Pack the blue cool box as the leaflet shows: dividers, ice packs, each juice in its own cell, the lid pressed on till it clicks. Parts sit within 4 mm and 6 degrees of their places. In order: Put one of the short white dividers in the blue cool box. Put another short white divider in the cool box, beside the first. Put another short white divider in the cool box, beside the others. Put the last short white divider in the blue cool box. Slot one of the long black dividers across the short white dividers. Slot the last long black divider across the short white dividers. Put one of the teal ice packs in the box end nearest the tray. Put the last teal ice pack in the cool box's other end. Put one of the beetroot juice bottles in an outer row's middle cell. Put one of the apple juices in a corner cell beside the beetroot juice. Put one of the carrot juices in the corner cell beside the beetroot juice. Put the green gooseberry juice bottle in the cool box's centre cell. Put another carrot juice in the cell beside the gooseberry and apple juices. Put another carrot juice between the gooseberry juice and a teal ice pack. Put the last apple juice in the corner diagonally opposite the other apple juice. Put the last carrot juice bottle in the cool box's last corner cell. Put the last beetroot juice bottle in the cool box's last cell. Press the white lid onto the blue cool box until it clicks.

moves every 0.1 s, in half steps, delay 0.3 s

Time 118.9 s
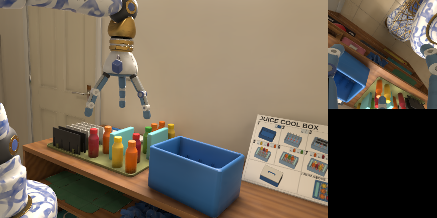C512 R472538413500600499410500543142t500418647i571541647m429541647e412481360

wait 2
R500502500e500492500
Re500482497
Re500474497
Re500468497
Re502464499
Re502464499
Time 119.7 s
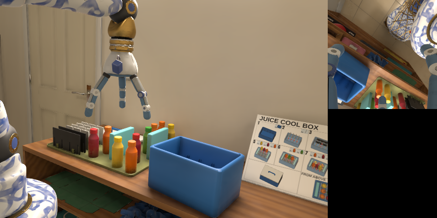C512 R472538413500600499410500543142t500418647i571541647m429541647e412477360

Re502468499
R500498500e502472499
Re502478499
hold
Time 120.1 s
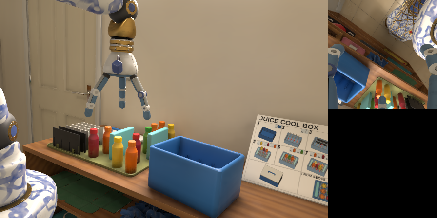C512 R472538413500600499410500543142t500418647i571541647m429541647e412470360

R500498500
hold
hold
hold
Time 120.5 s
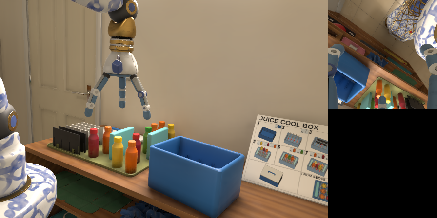C512 R472538413500600499410500543142t500418647i571541647m429541647e412467360

R484506521500494500500t500505500i495497500m505497500
R464512545500486500500t500511500i491495500m509495500
R448518563500478500500t500511500i490494500m510494500
R438522573500474500500t500509499i491495499m509495499
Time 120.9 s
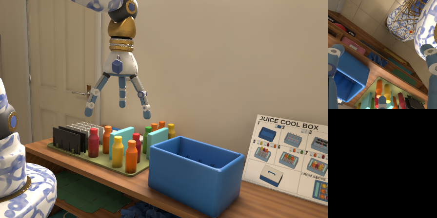C512 R471538414500600499409500542142t500420647i569540647m431540647e412467360

R434524577501474502500t500507500i491495500m509495500
R433524580501474502500t500505500i490494500m510494500
R433522580501472502500t500506500i490494500m510494500
R433522580503472500500t500507500i490494500m510494500
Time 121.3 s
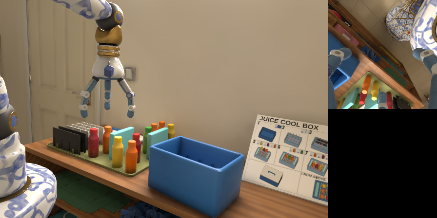C512 R458543430500600499403501524115t500433647i556533647m444533647e414465365

R433524580503472500500t500508500i490494500m510494500
R433524580503474503500t500508500i490494500m510494500
R433522580503474503500t500508500i490494500m510494500
R435522579503472500500t500509500i489494500m511494500
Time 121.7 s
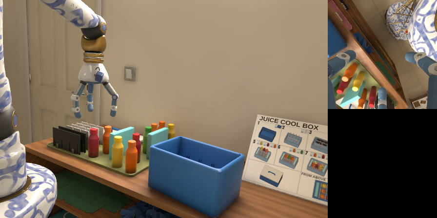C512 R444548448501600498400501503091t500442647i544525647m456525647e414462377

R433524580503472500500t500508500i489494500m511494500
R433522580503474500500t500511500i489494500m511494500
R433522580503472500500t500512500i489494500m511494500
R433524580503472503500t500512500i489494500m511494500
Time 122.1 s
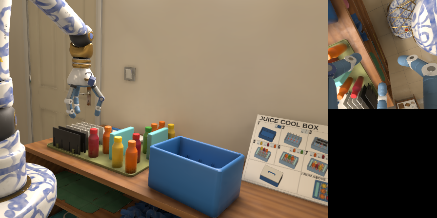C512 R429554465501600499402500482064t500452647i532518647m469518647e407460394

R435524581503474503500t500512500i495497500m505497500e446512580
R435524581503472500500t500513500i495497500m505497500e445516575
R433524580503472500500t500513500
R433522580503474500500t500503499i494496498m506496498
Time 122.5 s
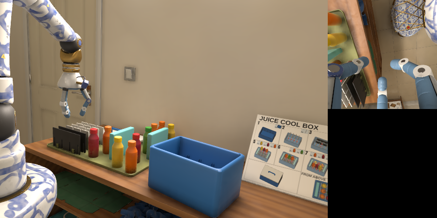C512 R414559483500600499407500463036t500468647i520512647m480512647e396462412

R435522579503472500500t500510495i484491492m516491492
R433524580503472503500t500502499i498499499m502499499
R435524581503474503500t500509498i493496497m507496497e466544563
R435524581503472500500t500512496i489494493m511494493e465548562
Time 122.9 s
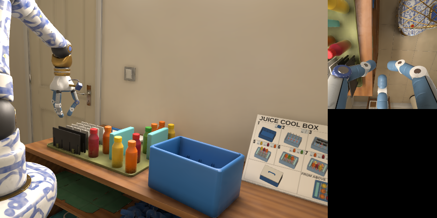C512 R400564500501600499417500444016t500479645i512507645m488507645e386468428

R433522580503472500500t500498502i507504503m493504503e472552561
R435522579501474502500e477556560
R436524580504472502500e480562560
R435524581504472502500
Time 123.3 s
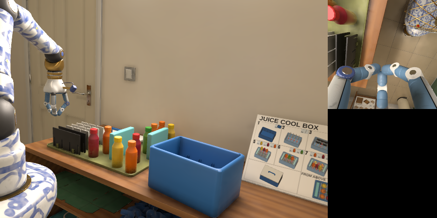C512 R385570518501600499431500428002t500488643i507503642m493503642e379479443

R433524580501474502500
R437522577501474502500
R449518564504478502500
R463514546504484502500
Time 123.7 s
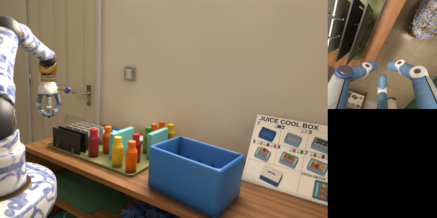C512 R371575536501600498447499415022t500481646i516509646m484509647e375496457

R482506525
R495502509
R501498502501498502500
hold
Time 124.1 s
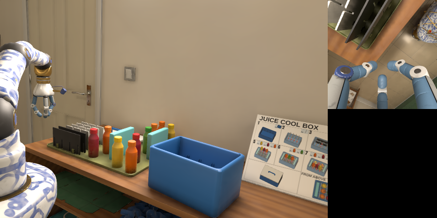C512 R362578546500600499458500409022t500481647i517509647m483510647e375512466

hold
R500500500
B504500499
B511499496
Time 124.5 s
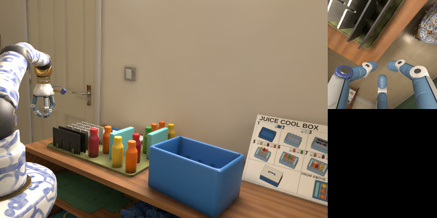C512 R362578546500600500458500409022t500481647i517509647m483510647e376512466

B518499494
B524499492
B530498490
B534497489
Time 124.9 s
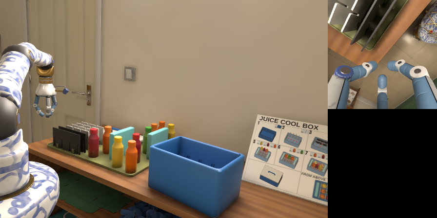C512 R366578551500600500457500410022t500481647i517509647m483510647e379512470

B537497487
B539498487
B540498487
B539497487
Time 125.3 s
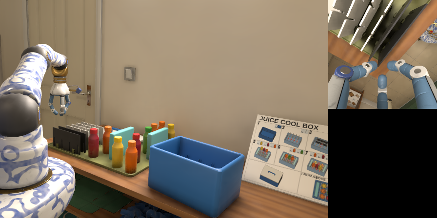C512 R380578564500600500454500411022t500481647i517509647m483510647e389512484

B536497488
B532498489
B526499491
B520499494
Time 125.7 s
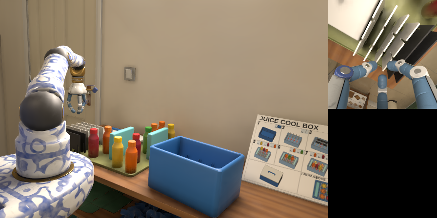C512 R396578580500600500451500413022t500481647i517509647m483510647e402512499

B513499496
B506499498
hold
hold
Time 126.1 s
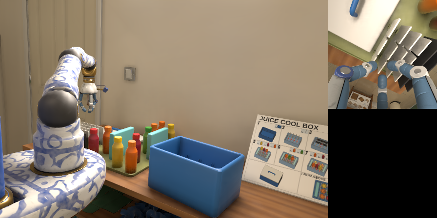C512 R404578588500600500449500414022t500481647i517509647m483510647e409512506

hold
hold
hold
R503522497
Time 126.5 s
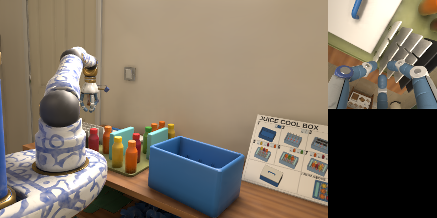C512 R405578588500600500449500414022t500481647i517509647m483510647e409512507

R507546496500502500500
R511560494
R511564494
R507556496
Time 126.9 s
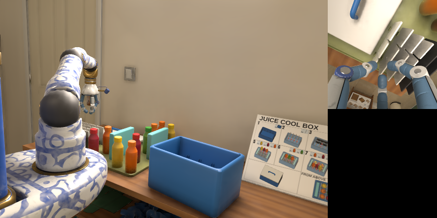C512 R405583587500600500449500414022t500481647i517509647m483510647e409512507

R503544497t500502500i499499500m501499500
R501538499t500504499i495497498m505497498
R500534500t500502500i498499500m502499500
R501520501t500504500i496498500m504498500
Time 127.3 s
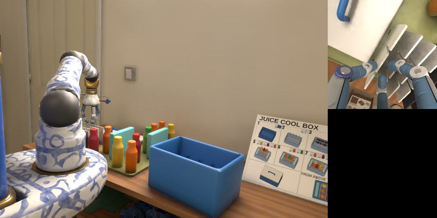C512 R407596586500600500448500414022t500481647i516509647m484509647e409514507

R503504503t500504501
Rt500504500i496498500m504498500
R500500500t500505500i496498500m504498500
Rt500505500i496498500m504498500
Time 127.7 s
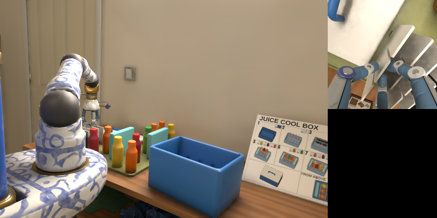C512 R407601587500600500448500414012t500486647i512507646m488507646e409516508

Rt500500499i496497500m502499500
Rt500499500i495497500m499500500
Rt500499499i495496499
R500496500t500507497i493495495m507495496
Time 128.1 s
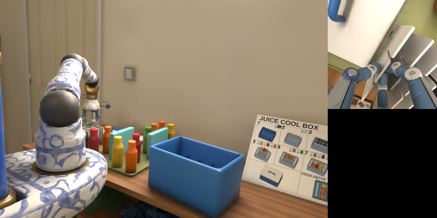C512 R407601587500600500448500414006t500489647i509506647m491506647e409516508

R500478500t500517491i482488486m520488487
R500456500t500526484i473483475m529483476
R501434499503502500500t500526482i471482472m529482473
R501420499
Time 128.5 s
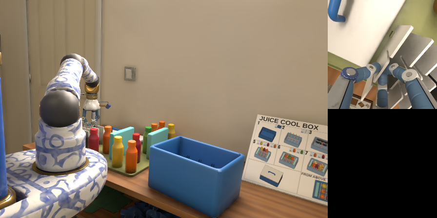C512 R407599587500600500448500414001t500489646i505504646m493504645e409515508

R499406499503500500500t500525483m528483474e499466484
R500398500503500500500e500468483
R501396499503500500500e507472484
R510400493503502500500e510468484
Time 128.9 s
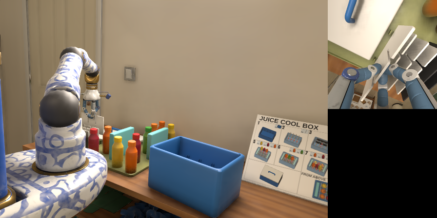C512 R407582587500600502448502415000t500491646i505504645m494504645e409508505

R531422474501510501500
R555446456501518501500
R572470442499522501500
R580490436499524501500
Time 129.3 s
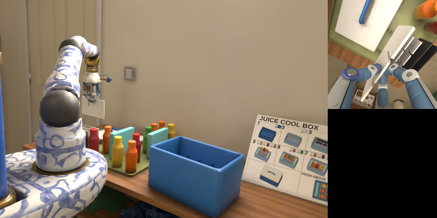C512 R410561584499600505445504417000t500491646i505504645m494504645e411498500

R583498436497526500500
R582498435497528500500e515456456
R580498436497526500500e514462460
R580498436497526500500e520468463
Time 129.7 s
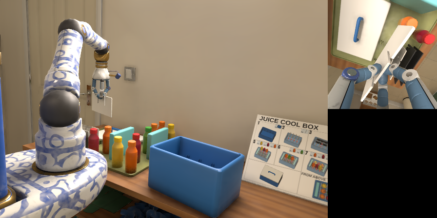C512 R427557571499600505430503428000t500491646i505504645m494504645e416483488

R582500435497526500500e522472463
R580498436497526500500e523474466
R582498437497526500500e523478469
R583498436497526500500e523482472
